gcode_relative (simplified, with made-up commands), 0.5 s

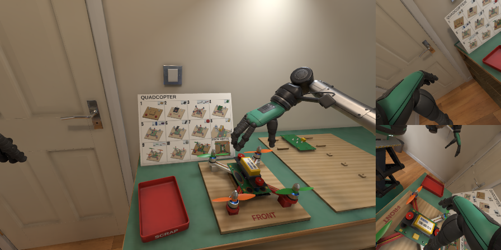R 511 -308 1042, -1 0 -100, 4 100 0, 96, tips 15 -12 123, 21 106 124, 4 106 125, -13 107 122, -28 104 102. L 433 290 1084, 1 0 -100, -100 1 -1, 96, tips 15 12 123, 21 -106 124, 4 -106 125, -13 -107 122, -28 -104 102. Base. Head -11 19. Camera 158 -14 1311, 87 -19 -45, -20 -98 3

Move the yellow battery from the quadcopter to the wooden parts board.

M100 (base) 3.1 8.5 0.1
